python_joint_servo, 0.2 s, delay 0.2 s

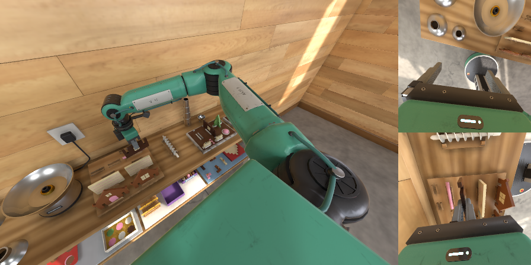R joints 95 25 -102 94 -86 80 -25, 597 -66 123, 0 0 -100, -100 -7 0, 7. L joints 105 73 -81 119 -74 108 -131, 449 375 315, 0 0 -100, 0 -100 0, 110. Torso joints 607. Base. Camera 118 -49 599, 54 -44 -71, -63 -78 0
right.servo_j([1.660, 0.434, -1.776, 1.641, -1.501, 1.393, -0.444])
right.gripper.move(0.007)
left.servo_j([1.835, 1.269, -1.414, 2.079, -1.292, 1.885, -2.280])
left.gripper.move(0.110)
torso.move(0.607)
base.move(0.000, 0.000, 0.000)

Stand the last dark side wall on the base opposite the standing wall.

right.servo_j([1.686, 0.602, -1.758, 1.759, -1.500, 1.426, -0.790])
right.gripper.move(0.004)
left.servo_j([1.834, 1.270, -1.414, 2.079, -1.293, 1.884, -2.282])
